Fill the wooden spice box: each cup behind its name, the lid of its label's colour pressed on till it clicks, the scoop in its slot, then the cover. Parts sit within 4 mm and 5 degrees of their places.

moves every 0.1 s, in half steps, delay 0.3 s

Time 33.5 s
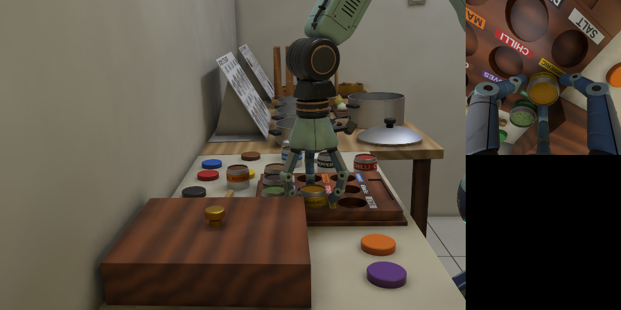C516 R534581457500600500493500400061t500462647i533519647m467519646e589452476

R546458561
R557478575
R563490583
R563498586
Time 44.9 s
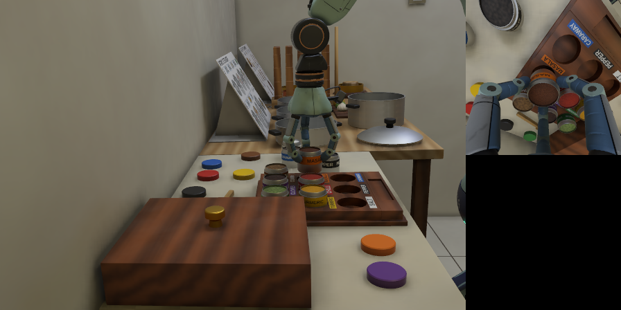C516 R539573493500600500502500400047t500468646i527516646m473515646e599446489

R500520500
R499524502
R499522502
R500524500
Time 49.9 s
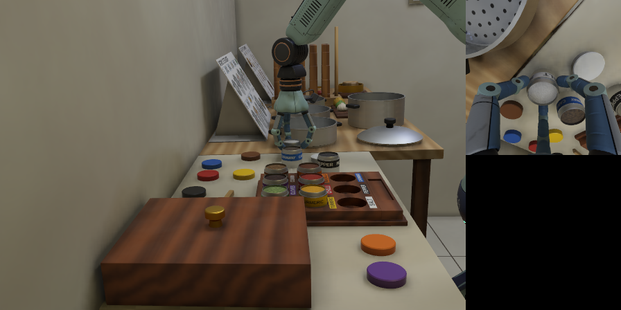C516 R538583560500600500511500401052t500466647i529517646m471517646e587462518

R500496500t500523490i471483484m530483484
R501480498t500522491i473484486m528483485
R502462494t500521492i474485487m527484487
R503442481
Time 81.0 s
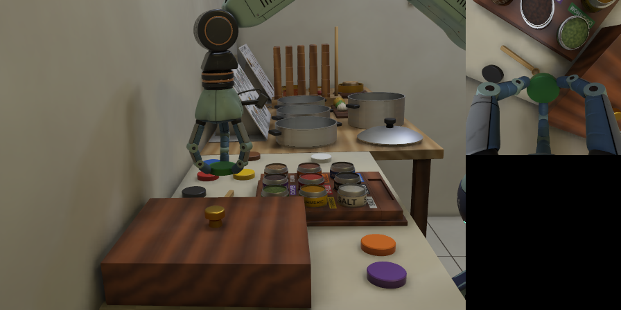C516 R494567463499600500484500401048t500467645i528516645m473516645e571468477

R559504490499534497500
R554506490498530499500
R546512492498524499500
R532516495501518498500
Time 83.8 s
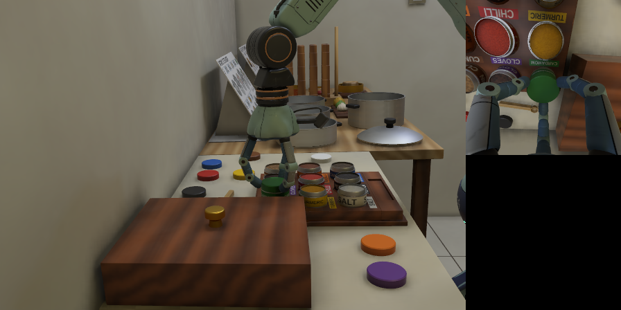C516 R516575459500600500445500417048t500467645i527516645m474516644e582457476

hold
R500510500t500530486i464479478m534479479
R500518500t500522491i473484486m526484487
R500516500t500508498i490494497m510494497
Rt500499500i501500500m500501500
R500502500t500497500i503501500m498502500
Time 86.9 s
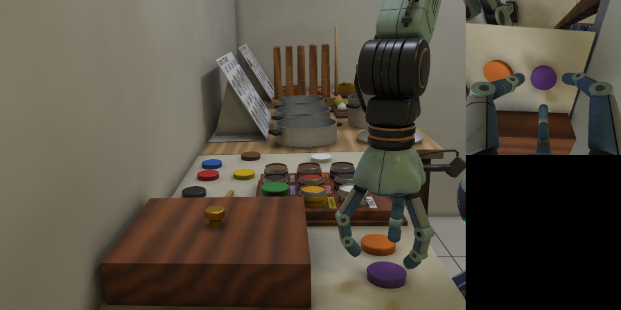C516 R550581398500600500444500417070t500457646i537522646m463522646e590459448

R500512500
R500526500
R501534498
R501536498t500505500i495497500m505497500
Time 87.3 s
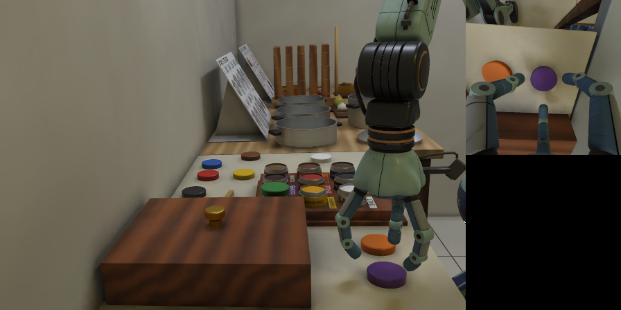C516 R550582398500600500444500417070t500457646i537522646m463522646e590459448

R501530498t500503500i496498500m504498500
R500520500t500514497i482490495m518489495
R500510500t500504500i496498500m504498500
Rt500503501i498499501m502499501
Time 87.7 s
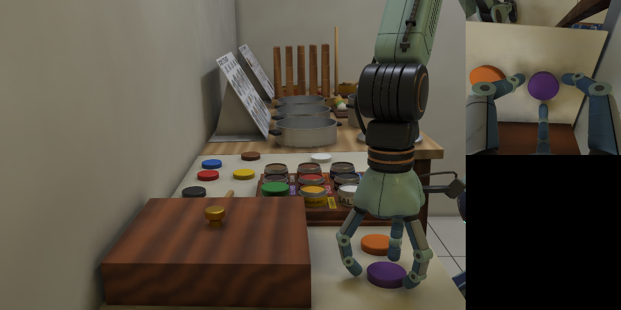C516 R550589398500600500444500417065t500460646i535520646m465520646e587463446

Rt500508499i489494498m511494498
Rt500522492i473484487m527484487
Rt500534484i461477474m539477474
Rt500531486i464480477m537479477
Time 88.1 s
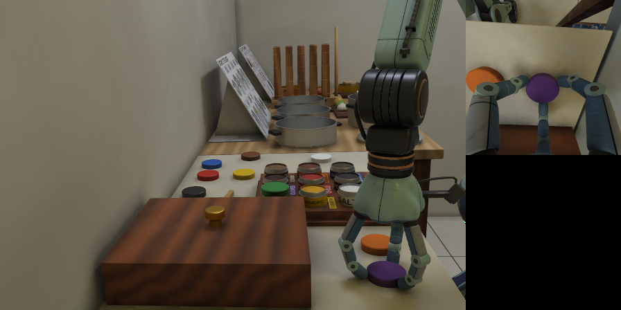C516 R550590398500600500444500417053t500464646i529517645m471517646e587464445

R500504500t500529488i467481481m534480480
R499488502t500528489i468482482m533480481
R497468505t500527489i469482482m532480481
R495444516m532481482
R489430531t500525490i470482483m531482482
R479430551m531482483
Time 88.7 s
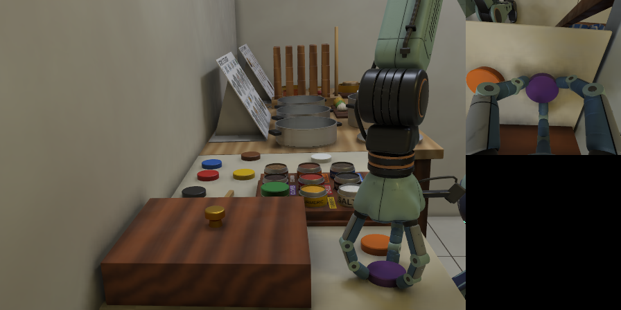C516 R550589398500600500444500417048t500466645i526516645m473516645e587463445

R472438570i471483484m530482483
R467452584
R466466590
R464478593
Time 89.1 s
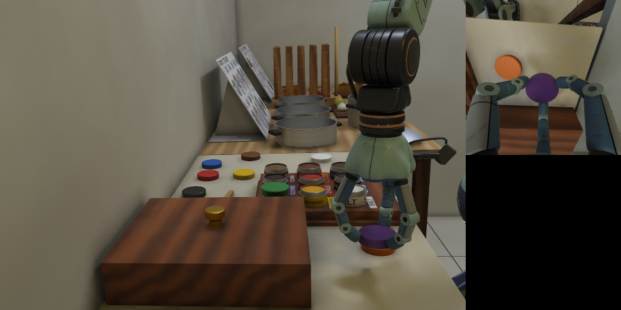C516 R547576405500600500445500417048t500466645i526516645m473516645e592455454

R463486595
R460492595
R463496595
R461498597
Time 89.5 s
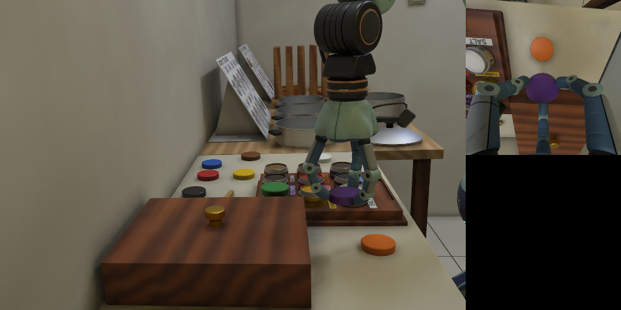C516 R540568424500600499444499417048t500466645i526516645m473516645e594450466

R461500597
R461502597
R463504595
R462506592
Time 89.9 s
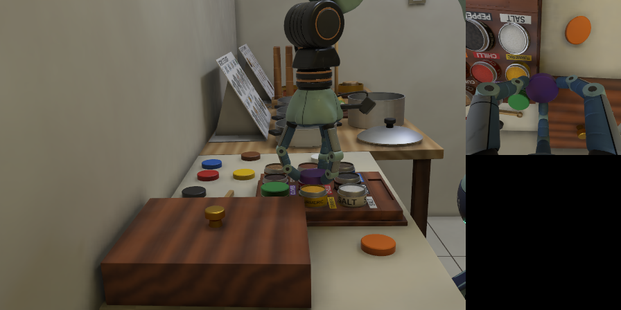C516 R531566445500600499445499417048t500466645i526516645m473516645e594449474

R465508587
R473512568
R480516549
R489514524
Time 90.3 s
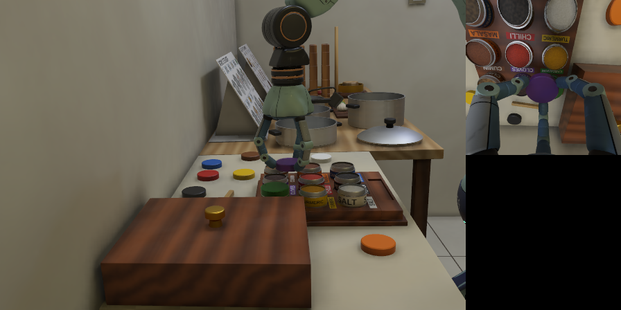C516 R523567466501600499445499417048t500466645i526516645m473516645e591451481

R496512507
R500506500502500501500
hold
hold
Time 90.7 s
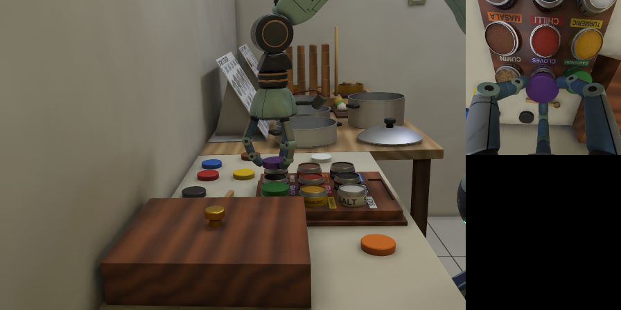C516 R519570477500600499445500417048t500466645i526516645m473516645e587453484

hold
R498512499t500530487i465479478m535478477
R499524497t500531485i464478476m537477475
R499526497
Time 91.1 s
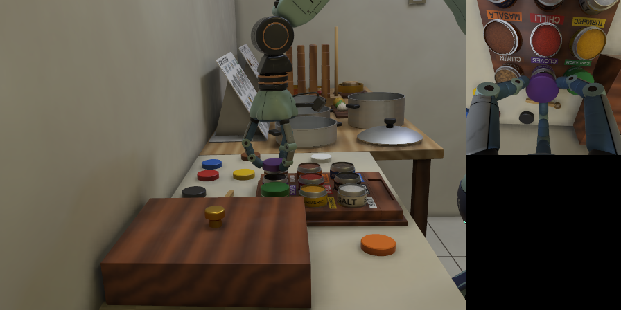C516 R518571477500600500445500417048t500466645i526516645m473516645e587453484

R498524499t500532485
R500524500
R500522500
R500520500
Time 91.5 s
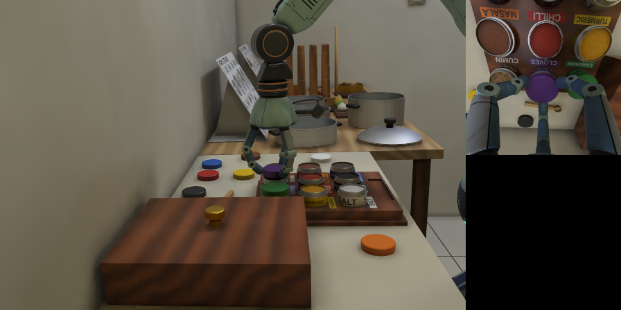C516 R518575477500600500445500417048t500466645i526515645m473515645e585455484

R500528500
R500526500i463479476m538478476
R500520500
R500508500
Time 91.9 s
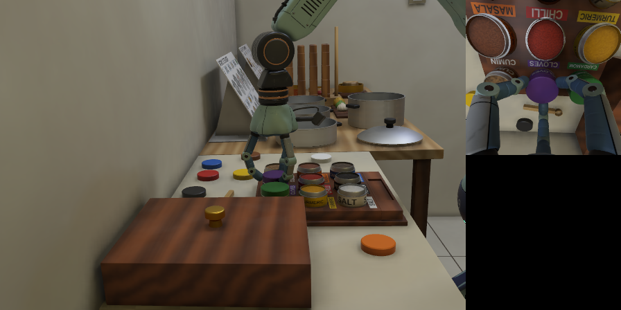C516 R518578477499600500445500417048t500466645i526515645m473516645e583456483

R500496500
R500486500
R500482500
R500484500
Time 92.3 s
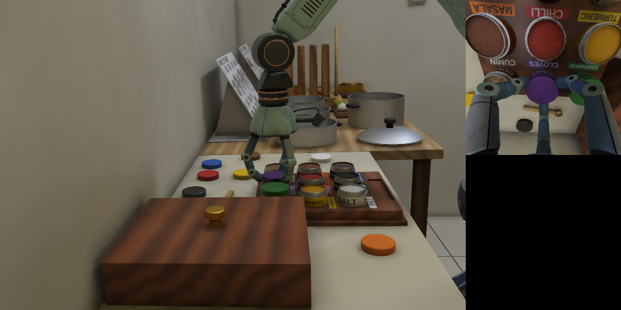C516 R518578477499600500445500417048t500466645i526515644m473517645e583457483

R500492500
hold
hold
hold
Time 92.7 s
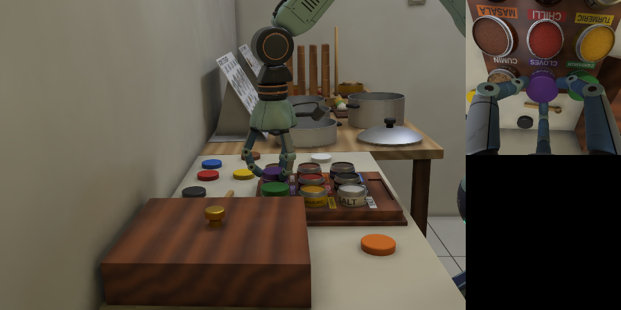C516 R518575477500600500445500417048t500467645i526516645m473516645e584455484

R500508500t500529487i466479478m536479477
R500518500t500522492i474484486m528484486
R500516500t500508498i490494497m510494497
R500508500t500499500i500501500m499500500
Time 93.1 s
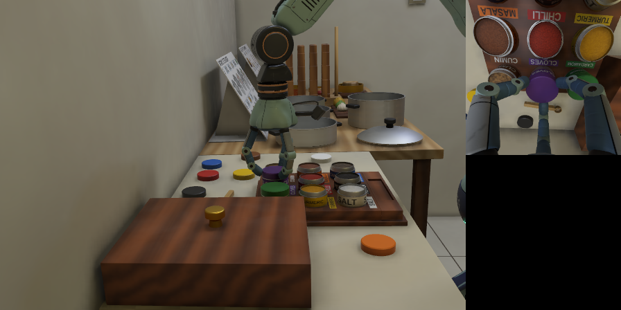C516 R518575477500600500445500417048t500467645i526516645m473516645e584455484

Rt500497500i502502500m497501500
Rm498501500
hold
hold
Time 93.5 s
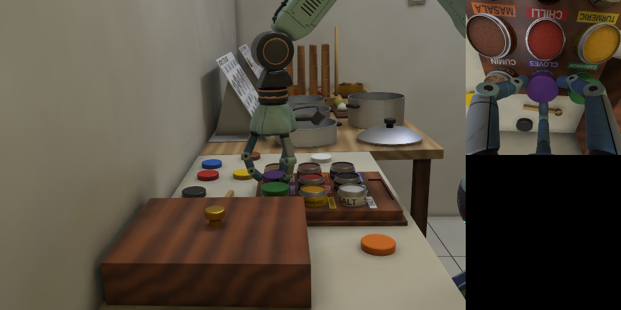C516 R518578477500600500445500417052t500464645i528517645m471517645e583456483

hold
R498486506t500495501i506503501m494503501
R498474518500502500500t500494501i507503501
R496470547500504500500t500496501i506503501m494503501
R493474574500504500500
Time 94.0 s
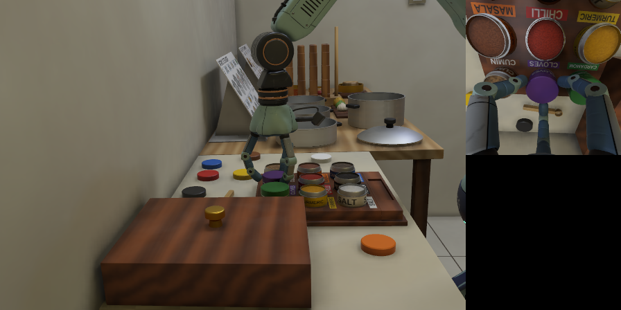C516 R518578477500600500445500417055t500463645i529518645m470518645e583456483

R489484595500506500500i502501500
R489494605500506500500
R490498608500506500500t500499500
R488500611502506501500
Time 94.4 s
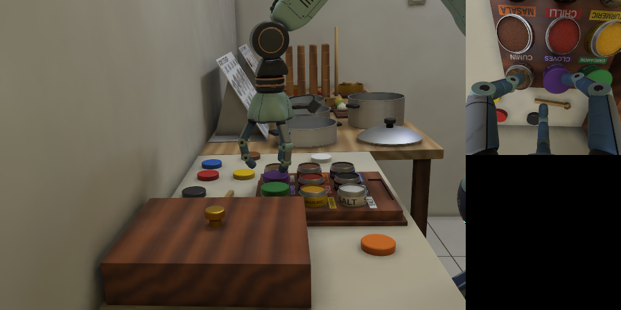C516 R517572486500600500443500418068t500458646i536521646m464521647e586454487

R489502612503506499500
R489502609503506499500
R489502609502506501500
R490502608502508501500
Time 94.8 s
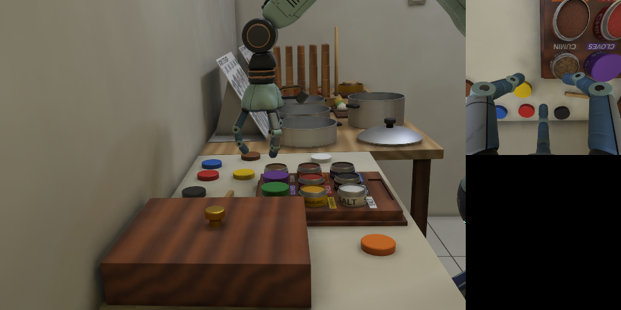C516 R515571510500600499439499421069t500457646i537521646m463521647e584457496

R490506608503508499500
R490510608503506499500
R490518608500506500500
R490524601500506500500
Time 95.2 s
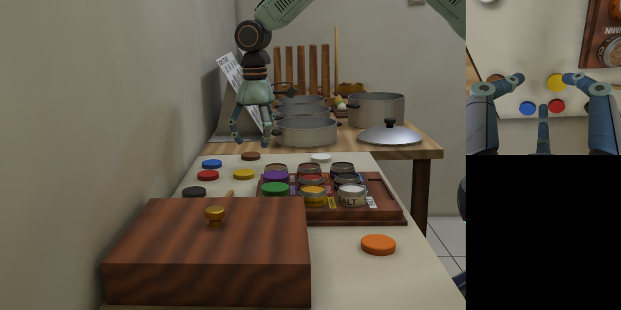C516 R512571534500600499435499424070t500457646i537521646m463521647e581462506

R492534578502504501500
R495540552
R496532524502502501500
R498520506
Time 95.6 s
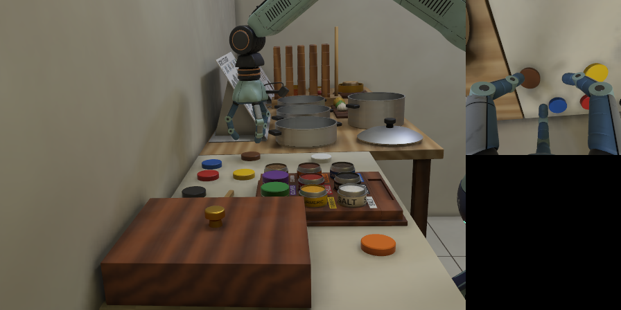C516 R511574555500600499432500427070t500457646i537521646m463521647e576472517

hold
hold
hold
R500500500
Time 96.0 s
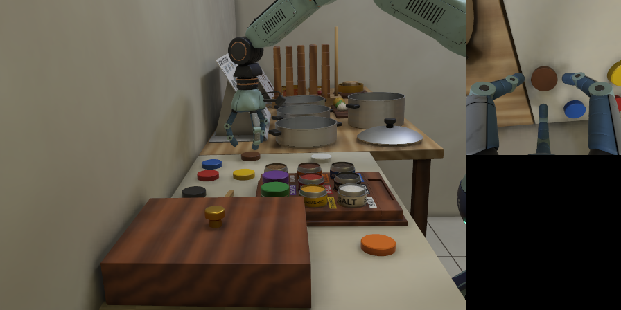C516 R510582564500600500431500428070t500457646i537521646m463521647e574478522

R500502500
R500512500
R501522498
R499530497
R499534497t500506500i495497500m505497500
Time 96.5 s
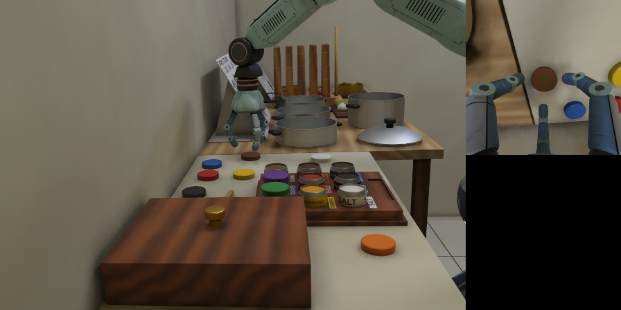C516 R510582564500600500431500428070t500457646i537521646m463521647e574478522

R501528498t500503500i496498500m504498500
R500518500t500514497i482489495m519489495
Rt500505500i496498500m504497500
Rt500503501i501501501m499501501
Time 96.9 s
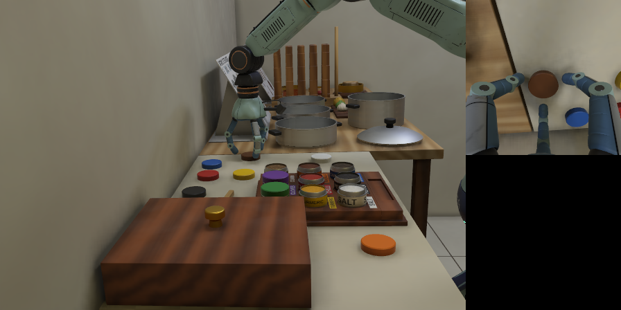C516 R510588564500600500431500428067t500458646i536521646m464521647e572481522

R502502501t500511497i487492496m513492495
Rt500524491i470482485m530483484
Rt500530486i462478476m538478476
Rt500527488i466480480m534480480
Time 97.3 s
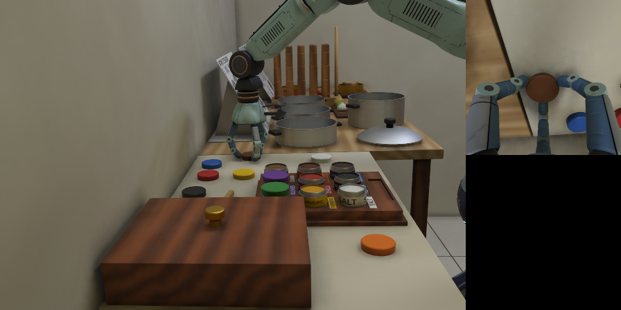C516 R510590564500600500431500428053t500464646i530517646m471517646e572482523

R500498500t500524490i470482484m530483484
R499482497t500522491i471483485m528484485
R502460494t500521492i472483486m527484486
R503436481500498500500i473484486
R507422464500496500500m526485487
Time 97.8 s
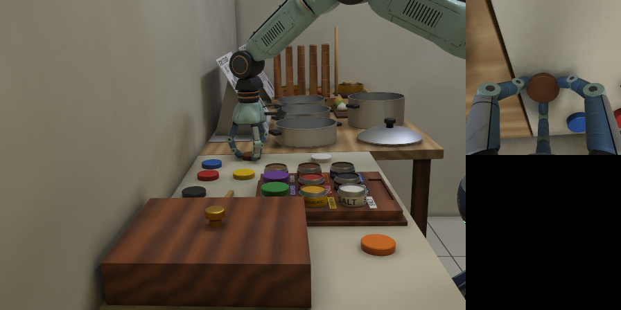C516 R510590564500600500431500428048t500467645i528516645m473516645e572482523

R510426440500492500500t500520492
R513438418500490500500i473484487
R515456403500490500500
R517472397498490499500
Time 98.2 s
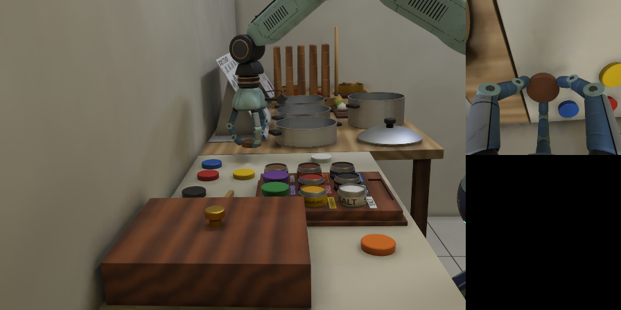C516 R510578560500600500432500427048t500467646i528516645m473516645e576473518

R516484394499488497500
R516492391498486499500
R517498389498488499500
R518502390498488499500
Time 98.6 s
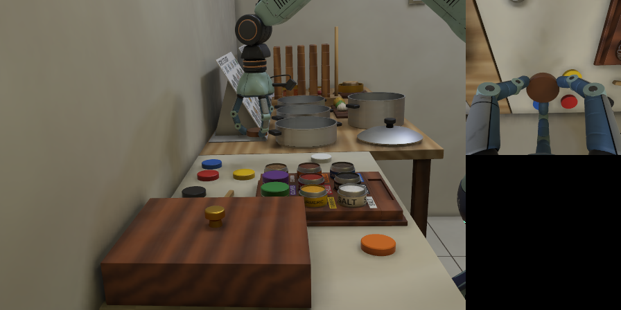C516 R514567540499600501438500422049t500467645i528516645m473516645e583461507

R519504393498488499500
R517506399498488499500
R514512416498490499500
R510516437498494499500
